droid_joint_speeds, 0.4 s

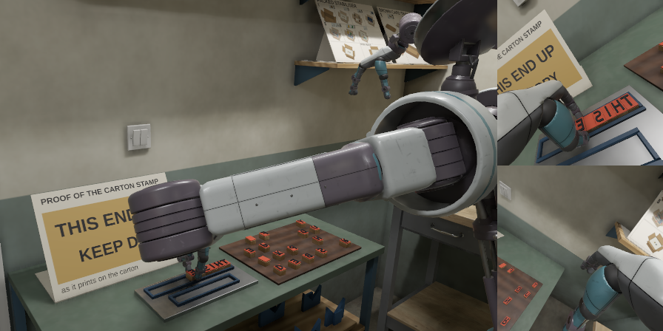R joints 21 116 18 121 100 -63 40, 561 -387 1368, 0 0 -100, 100 0 0, 119, tips 21 -14 152, 30 130 154, 6 130 155. L joints 83 69 -92 117 33 -54 71, 634 328 862, 0 1 -100, -100 -4 0, 17, tips 22 -31 153, 24 -80 155, 9 -56 79. Torso joints 513. Base. Camera -314 978 1500, 72 -65 -26, -66 -75 4

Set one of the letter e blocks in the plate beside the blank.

[0.00, 0.00, 0.00, 0.00, 0.00, 0.00, 0.00, 0.00, 0.000, 0.000, 0.000, 0.000, 0.000, 0.000, 0.000, 0.000, 0.000, 0.00, -0.01, 0.00, -0.01, -0.01, 0.00, 0.00, 0.87, -0.005, 0.027, 0.005, -0.004, -0.028, 0.008, 0.000, 0.000, 0.000, 0.000, 0.000, 0.000, 0.000]
